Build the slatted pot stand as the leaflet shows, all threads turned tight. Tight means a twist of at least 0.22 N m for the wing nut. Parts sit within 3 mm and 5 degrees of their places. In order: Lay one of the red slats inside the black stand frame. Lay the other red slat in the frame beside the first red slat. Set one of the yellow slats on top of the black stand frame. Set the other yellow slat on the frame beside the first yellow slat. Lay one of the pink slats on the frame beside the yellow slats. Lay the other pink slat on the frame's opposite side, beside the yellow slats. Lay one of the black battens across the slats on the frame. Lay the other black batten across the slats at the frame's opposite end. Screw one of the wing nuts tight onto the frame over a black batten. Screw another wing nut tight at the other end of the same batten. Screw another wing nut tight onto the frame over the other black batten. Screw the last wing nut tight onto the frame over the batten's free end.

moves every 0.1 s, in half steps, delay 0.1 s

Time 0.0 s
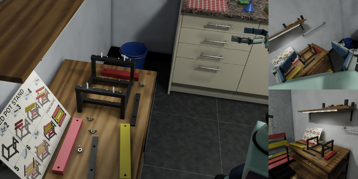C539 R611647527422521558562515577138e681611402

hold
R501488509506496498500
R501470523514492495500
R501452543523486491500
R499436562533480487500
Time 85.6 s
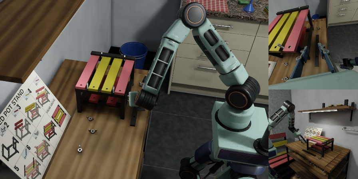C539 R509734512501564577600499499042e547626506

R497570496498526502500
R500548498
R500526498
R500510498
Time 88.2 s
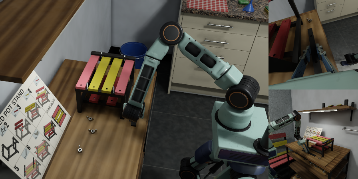C539 R510757525510564576599499487024e538642513

hold
R500474500
R500446500
R502416500e540440501
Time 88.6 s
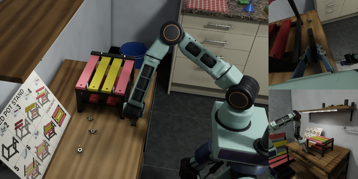C539 R510753525510564576599499487024e541638512

R500396500e552428497
R500386500500502500500e559424490
R500384500e562424483
R498388500e560434480
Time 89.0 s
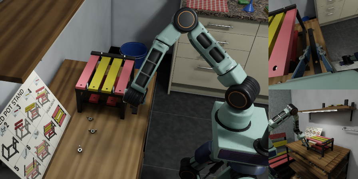C539 R510730524510565575599500487024e554621511

R492394499502500500500e554442479
R475418495502492500500e536462481
R455444494502480500500
R442464492500454500500
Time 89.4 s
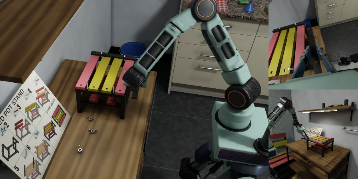C539 R507710524507565576600500492024e563612507

R438476490500430502500
R442482492500418502500e580456495
R442486490500414502500e593458497
R446490489500416502500e592462493
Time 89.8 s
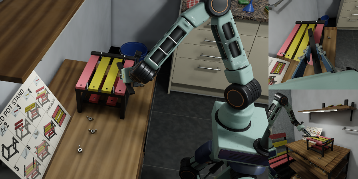C539 R492704522462564567587501549024e579603505

R446490487500414500500e586470494
R445494485500414500500e572486512
R448498487498418500500e554506541
R452504486498430500500
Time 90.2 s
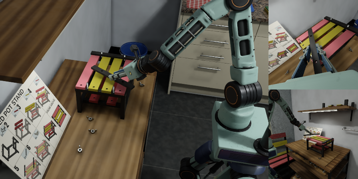C539 R481702519432564537548500588024e594600508

R454506490500446500500
R465514493500470502500
R479520497
R492512497500498502500
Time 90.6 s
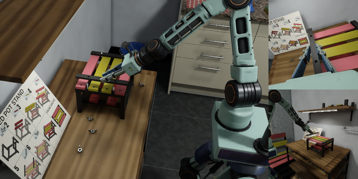C539 R472704517424564513517501599024e593606520

R498504500
hold
R500500500
hold
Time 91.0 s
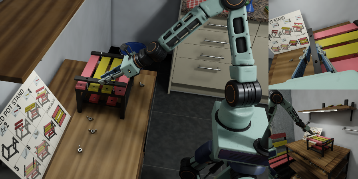C539 R472705517424563512517501599024e593606521

R500504498
R500510500500502498500
R500512500
R498512498
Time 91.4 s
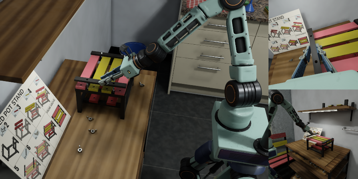C539 R472707517424564513517501598024e592607521

R500512500
R500512500
R500510500
R500510500
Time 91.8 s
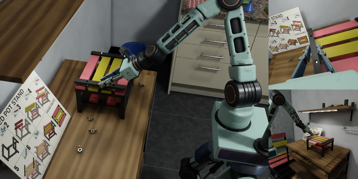C539 R472709517424564513517501598024e591609524

R500512500
R502512500
R500512500
R500510500
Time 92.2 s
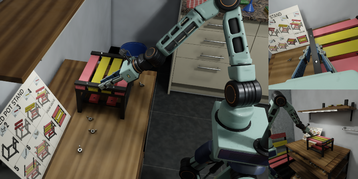C539 R472712517424564513517501598024e590611527

R500510500
R502510500
hold
hold
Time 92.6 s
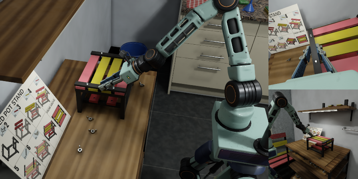C539 R472713517424564513517500598024e589613528

R500500500500500500500
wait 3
R500500500500500500515
hold
hold
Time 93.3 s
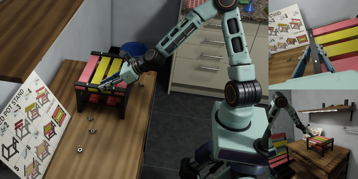C539 R472713517424564513517500598036e589613528

hold
R500496500
R497478494497500496500
R494464489497500494500
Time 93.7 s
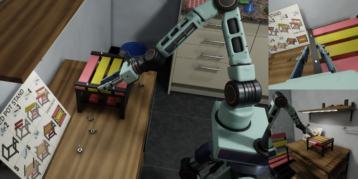C539 R471711517425565513517501598039e590610525

R494474483499498494500
R494488485499498494500
R494492485499498492500
R496494482499498492500
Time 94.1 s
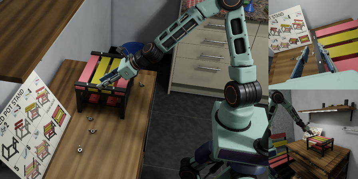C539 R470707513428569511516501599039e588603512

R494490483499498492500e484480444
R492492487501500492500e485484452
R492492487501500492500e489488461
R489496479499498490497e488498486
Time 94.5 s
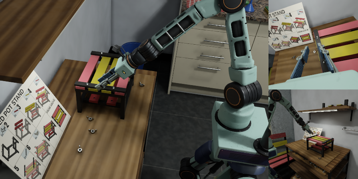C539 R469706510432573510515500599039e585599502

R481506464498494482500e481520537
R479522448494492473500e463542572
R481534446493492467500e447554570
R481542450495492464500e431560554
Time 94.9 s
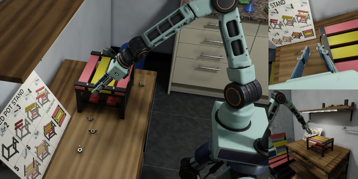C539 R464709500447585505510501599036e577607513

R484548458497492466500e424562535
R487554463497492466500
R490558471497492466500
R493562477499492466500
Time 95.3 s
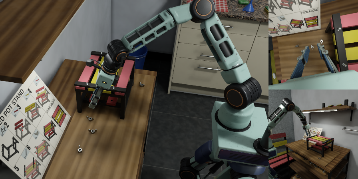C539 R461721492471596500504501600036e559621518

R493568481499490466500
R495572480499492466500
R498570488500494472500
R499566492501494480500
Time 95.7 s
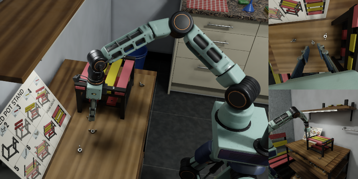C539 R461738488498600498498502600036e543638516

R500550498502496488500
R500532498
R500516500
hold
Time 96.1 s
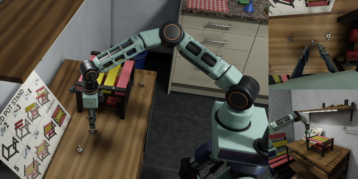C539 R461744487502600499497501600036e538644514

hold
hold
R498520500498500502500
R496540501
R498548500
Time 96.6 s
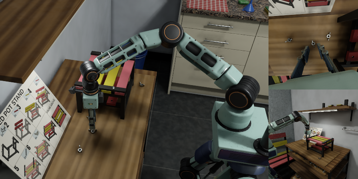C539 R460747488501600499497501600036e538646515

R498544498500500502500
R500534500
R500524500
R500514500
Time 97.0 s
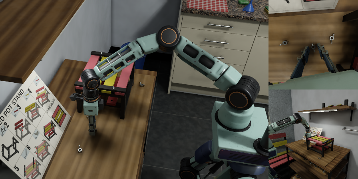C539 R460756488500600499497501600036e536650515

hold
hold
R500500500500500500472
R500500500
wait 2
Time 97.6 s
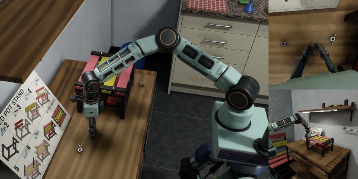C539 R460757488500600499497501600036e536650515

hold
hold
hold
hold
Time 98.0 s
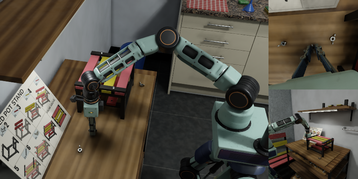C539 R460757488500600499497501600017e536650515

hold
hold
hold
hold
R500474500500498500500
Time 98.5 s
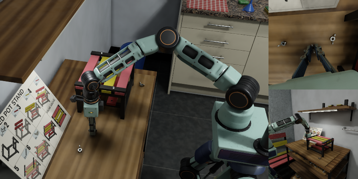C539 R460757488500600499497501600017e536650515

R502444502500490500500
R507416507500464500500
R510400515500440500500
R515396520500424500500
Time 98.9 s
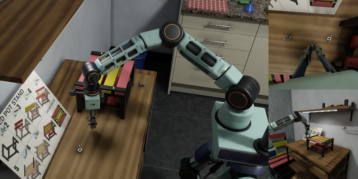C539 R461737490499600499464501593017e541643517

R520400526500418500500
R522412531500418498500
R525416537502416498500
R532422544502416500500
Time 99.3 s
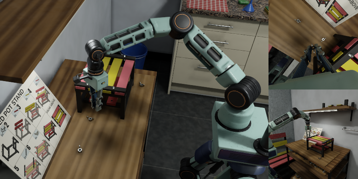C539 R466720496499600499420500561017e549636522

R539428551500416500500
R545436560500416498500
R550442570500420498500
R549464566500436498500
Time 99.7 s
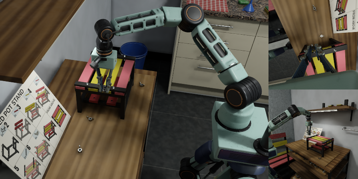C539 R475705509499600499400499502017e561631531

R542486559502454498500
R525508537502476498500
R513518518
R505516505
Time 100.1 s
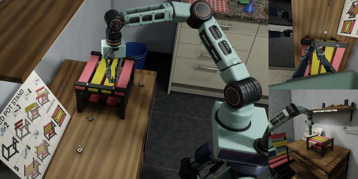C539 R482705518500600499402500481017e568632536

R500506502
hold
hold
R500500498
R501500494
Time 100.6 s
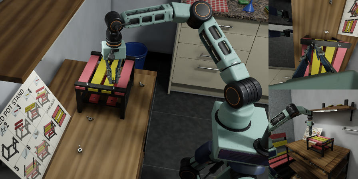C539 R482705518500600499402500481017e568632536

R501502490
R501502490
R501504490
R501504490
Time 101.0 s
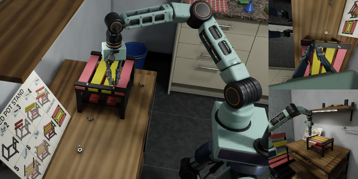C539 R482706516500600499402500481017e568632536

R499506492
R499508496
R500510500
R500510500
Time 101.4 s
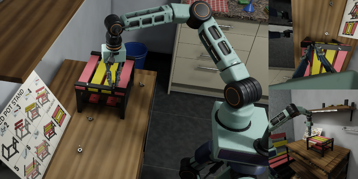C539 R482708515500600499402500481017e567632536

R500510500
R500510500
R500510500
hold
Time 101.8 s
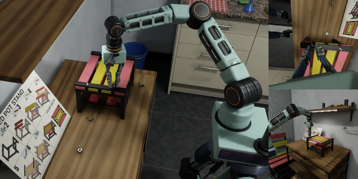C539 R482709515500600499402500481017e567632536

hold
hold
R498504500500548500500e499494496
R498504500500596500500
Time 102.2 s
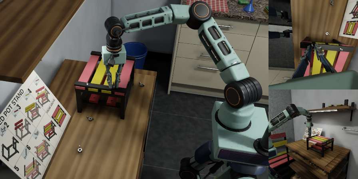C539 R482709515500600499400500495017e567632536

R498502500500614500500
R498502500500616500500
R498502500500618500500
R498502500500616500500
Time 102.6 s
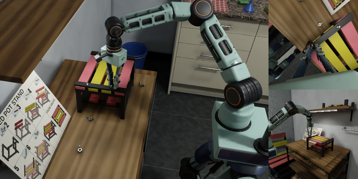C539 R482710515500600499441501581017e567625530

R498502502500618500500
R498502502500614500500
R498500502500614500500
R498500502500616498500
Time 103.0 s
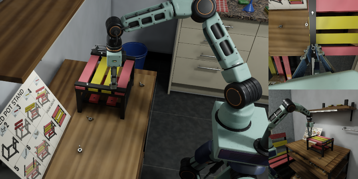C539 R482710515500600499513501599017e567619523

R498500502500618498500
R498500502502618500500
R500500502502614500500e500488482
R500498502502614500500e501498496
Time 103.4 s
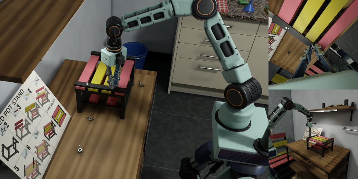C539 R482710515500600499585500552017e567615518

R500498502500616500500e499498496
R500498502500616500500e498500500
R500498500500618498500e498500500
R500498500500616498500e497498496
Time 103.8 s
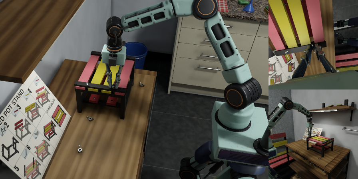C539 R482710515500600499595500468017e567615517

R500498500500616498500
R500498500500614500500
R500498500500602500500
R500498500500588498500
